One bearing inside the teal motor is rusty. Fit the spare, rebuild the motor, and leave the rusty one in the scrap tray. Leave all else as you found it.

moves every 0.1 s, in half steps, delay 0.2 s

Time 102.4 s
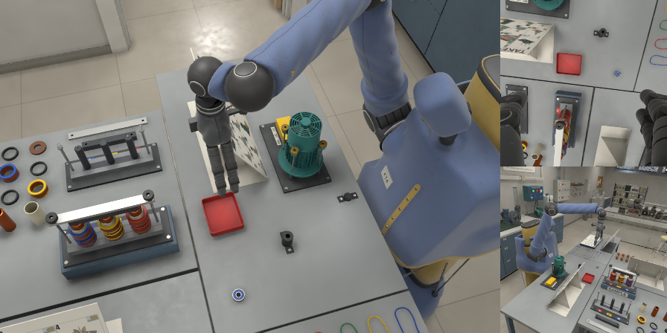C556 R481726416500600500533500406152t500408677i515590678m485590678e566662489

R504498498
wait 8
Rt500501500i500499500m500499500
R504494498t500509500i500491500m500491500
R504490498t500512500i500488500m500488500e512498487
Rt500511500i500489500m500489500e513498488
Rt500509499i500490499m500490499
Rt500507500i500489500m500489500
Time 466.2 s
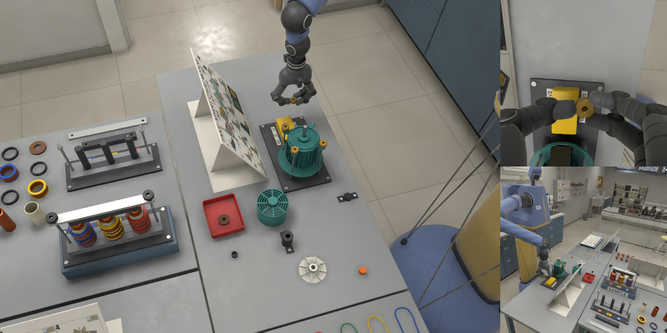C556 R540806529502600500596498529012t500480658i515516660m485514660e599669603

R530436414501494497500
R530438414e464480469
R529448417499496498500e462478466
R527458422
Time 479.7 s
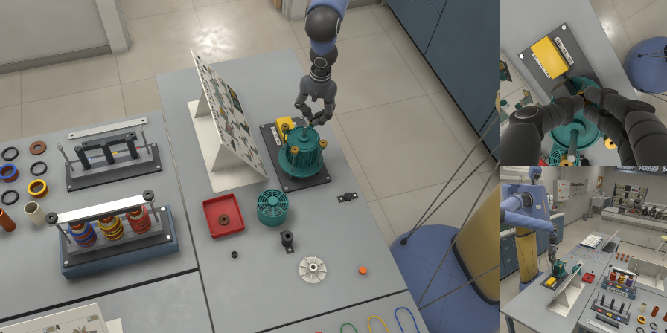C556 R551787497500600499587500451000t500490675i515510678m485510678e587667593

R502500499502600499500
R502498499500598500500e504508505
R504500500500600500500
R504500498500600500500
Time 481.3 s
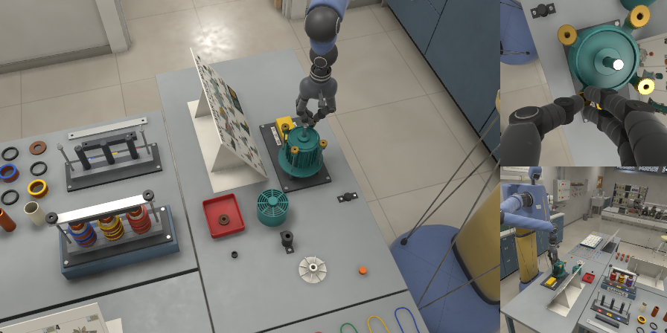C556 R551787497500600499400500505000t500489676i515510678m485510678e588669593

R504496498501492502500t500506497i500495497m500495497
R504496498500480500500t500500499i500501499m500500499e500492500
R502496499500462500500t500494501i500506500m500506500
R502494499501436502500t500492501i500507500m500507500
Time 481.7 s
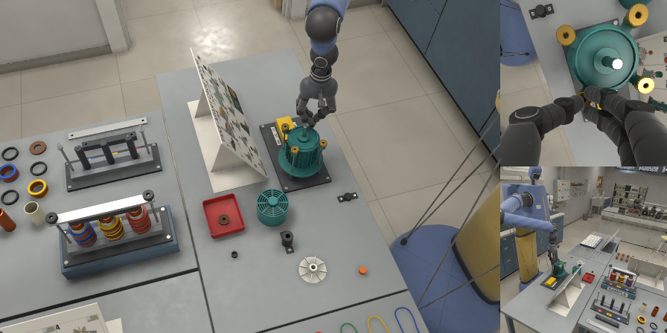C556 R551787497500600500400500501000t500489675i515510678m485510678e588668593

R504494498500414500500t500493502
R504496498500404500500e499496498
R504498498500402500500t500499500
R504498498500402500500
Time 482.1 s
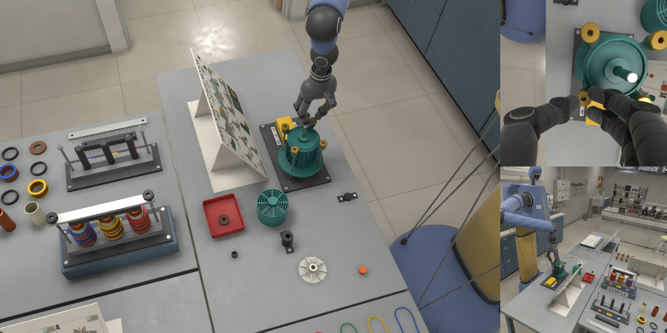C556 R551787498500600500412500453012t500482677i515516678m485516678e587667593

R501496497500402500500e500494500
R501496497500400500500
R501496497500402500500
R504498498500402500500e500494500
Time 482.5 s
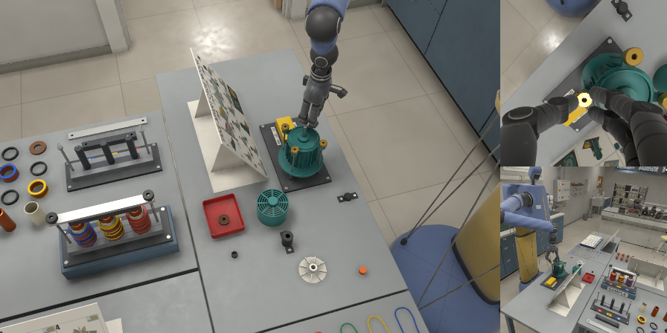C556 R551787498500600500464500407013t500482676i515517678m485517678e587666592

R504498498500402500500
R504496498500400500500
R502496499500400500500e502496506
R502496499498402501500
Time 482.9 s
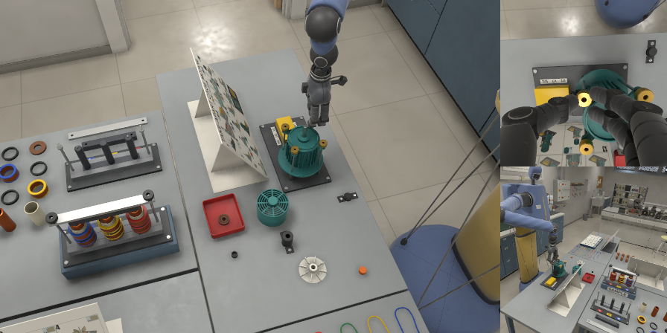C556 R551787498500600500534500406013t500482676i515517678m485517678e586665592

R502498499500402500500e501492502
R504498498500402500500
R503496497500400500500
R503496497500400500500e501494502
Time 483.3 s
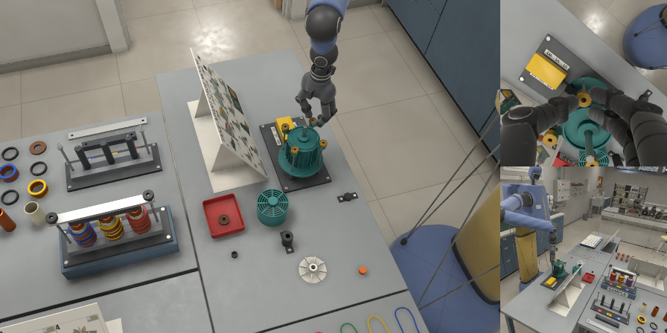C556 R551787498500600500587500451013t500482676i515517678m485517678e586663592

R502498499500402500500
R502496499498404501500
R504498498498402501500e503492501
R503496497500402500500
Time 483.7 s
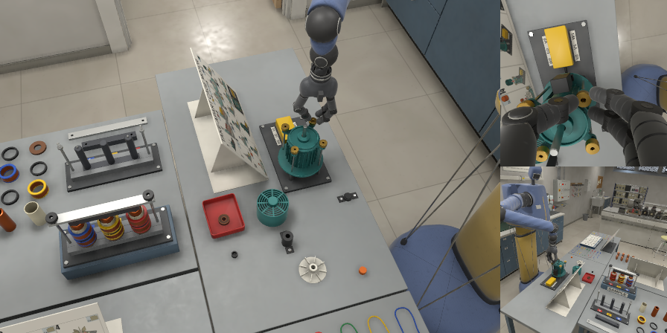C556 R551787498500600500598500521013t500482676i515517678m485517678e586662592

R503496497500402500500
R501498497500402500500
R502498499500402500500e501496502
R504496498498402501500
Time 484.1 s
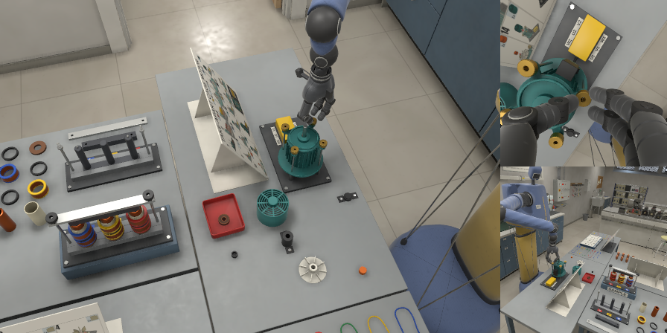C556 R551787497500600500560500580013t500482676i515517678m485517678e585661591

R504496498498402501500
R504500500500402500500e503494501
R502498499500402500500
R501498497500402500500
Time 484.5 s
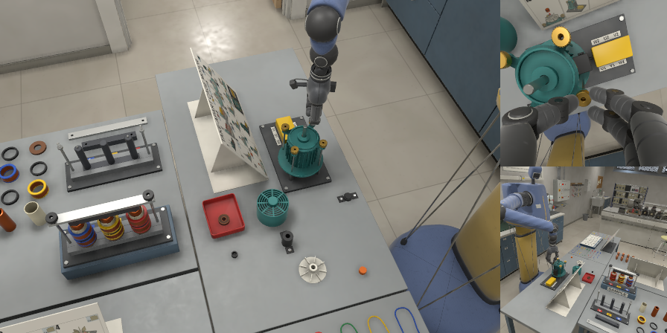C556 R551787498500600500493500600013t500482676i515517678m485517678e585659590

R503496497500402500500e501494502
R504500498500404500500
R502498499500434500500
hold
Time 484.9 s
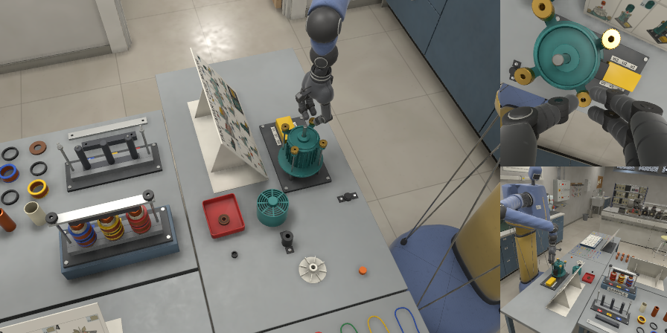C556 R551787497500600500429500571013t500482676i515517678m485517678e585658590

R504498498
R504498498500500500500
hold
hold
Rt500502500i500498500m500498500
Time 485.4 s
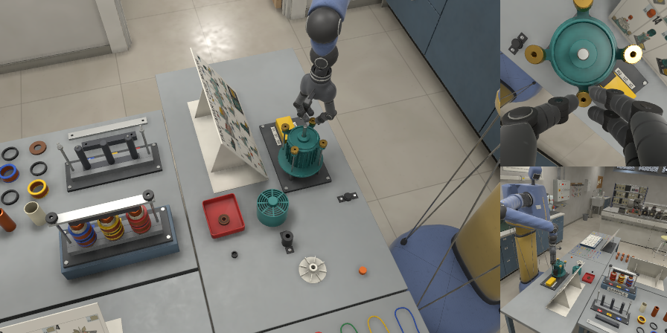C556 R551787498500600500416500554013t500482676i515517678m485517678e585658590

R502496499t500504500i500496500m500496500
R502496499500504500500t500504500
R502496499500508500500t500499500i500496500m500496500
R502498499500520500500t500498500i500496500m500496500e500496500
R501498497500536500500i500496500m500496500
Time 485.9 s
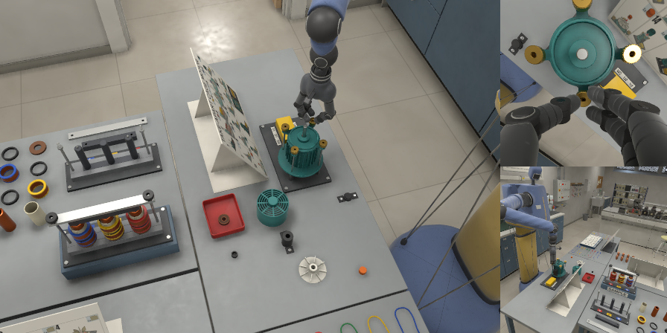C556 R551787498500600500418500557006t500484676i515513678m485514678e585658590

R503498497501562502500i500496500m500496500
R506500498501586502500i500496500m500496500
R502496499501598502500t500502500i500499500m500499500e507512508
R504498498500600500500t500506498i500497498m500497498
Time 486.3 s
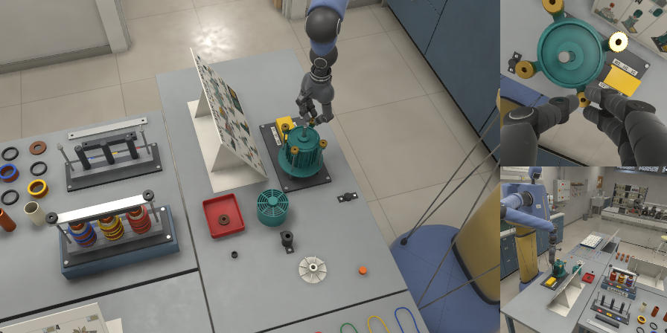C556 R551787498500600500448500585005t500482676i515509678m485511678e585658590

R504496498500600500500m500496498e503506503
R504496498500600500500t500506497i500497498
R503498497500600500500t500505498i500496498m500495497
R505500496500598500500t500505499i500496499m500494498
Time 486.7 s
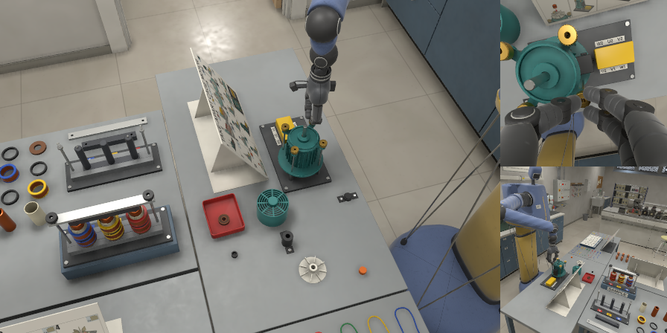C556 R551787498500600500518500598000t500487675i515508677m485510678e586659591

R503498497500600500500t500505498m500493497
R503498497500600500500t500506498i500495498m500492497
R502498495502600499500t500506497i500495498
R502498495502598499500
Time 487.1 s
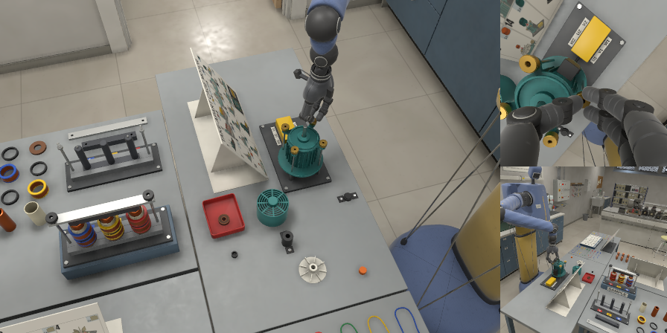C556 R551787498500600500579500561000t500488675i515507677m485511678e586662592

R502498495501600502500
R500498496501600502500
R500498496500600500500
R500498496500600500500
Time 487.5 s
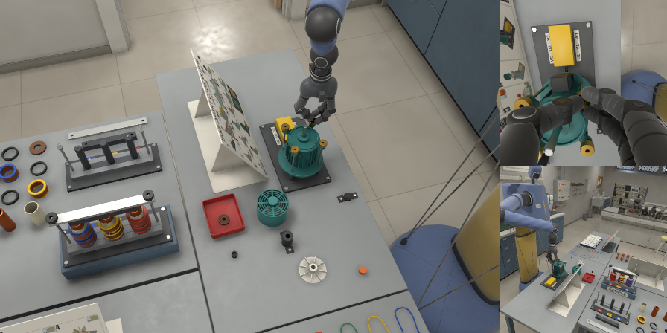C556 R551787498500600501600500494000t500488674i515506677m485511678e587665592

R500498496501600502500
R498498496501600502500e498482501
R499498498501600502500
R497498499501600502500
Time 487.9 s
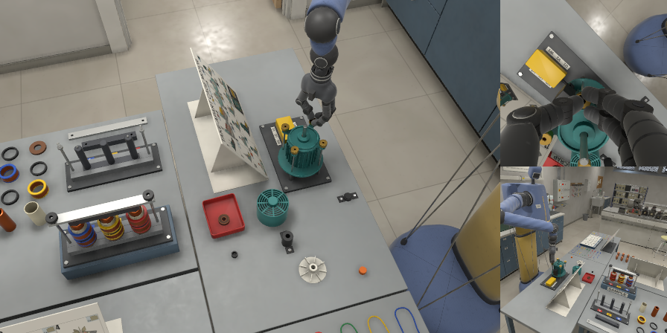C556 R552787498501600500571500430000t500489674i515506676m485511678e587666592

R497498499501600502500e504506505
R497498499501600502500
R497498499501598502500
R498498501501600502500
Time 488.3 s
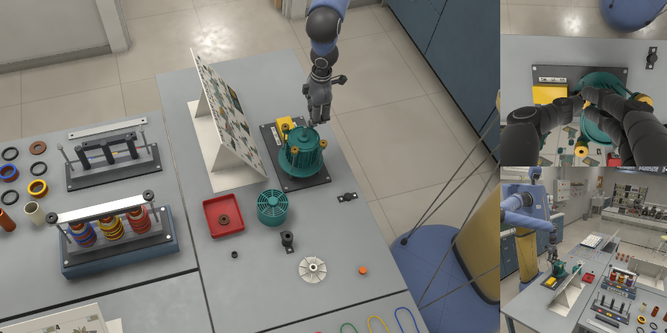C556 R552787497501600500507500400000t500489674i515506677m485511678e587666592

R498498501501600502500e503502503
R499498503501600502500
R499498503503600501500
R499498503503602501500
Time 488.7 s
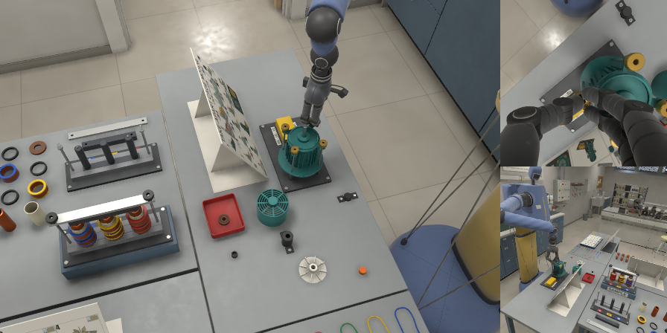C556 R552787497500600499439500420000t500489674i515506677m485511678e587667592

R500498504503600501500
R500498504501600502500e503498503
R502498506500598500500
R502498506502566499500
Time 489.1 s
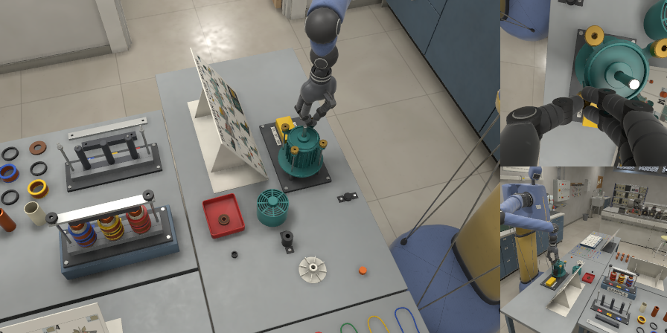C556 R551787497500600500402500482000t500488674i515506676m485511678e587668593

R504498505502530499500
hold
hold
R504498505503496501500
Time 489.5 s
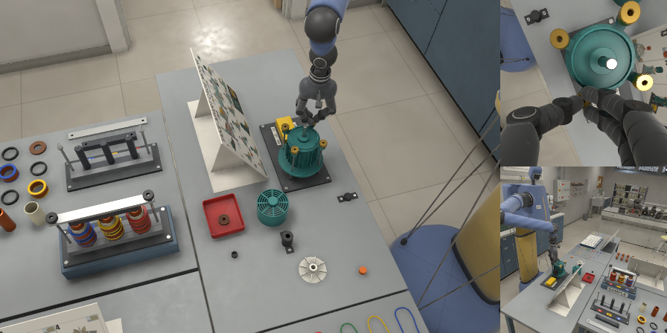C556 R551787497500600499401500512000t500488674i515506676m485511678e588668593

R504496505503492501500t500504499i500499499m500494497
R504496505502478499500t500499501i500505501m500500499
R504494505502462499500t500494502i500510502m500505500
R504494505502436499500t500493502i500510502m500506500
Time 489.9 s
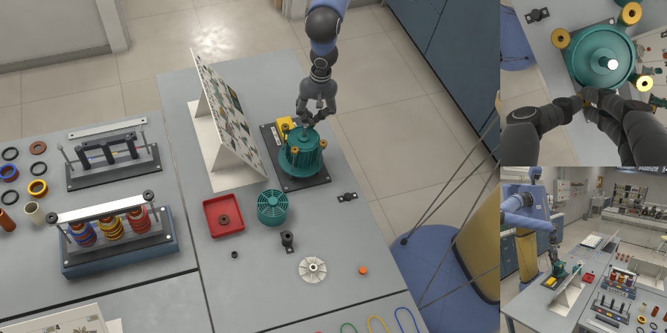C556 R551787497500600499400500505000t500488675i515507676m485511678e588669593

R503494501500412500500i500510501m500506500e500492500
R501496497500400500500i500505500m500503500
R502496495500398500500i500501500
R503498497500400500500e500494500
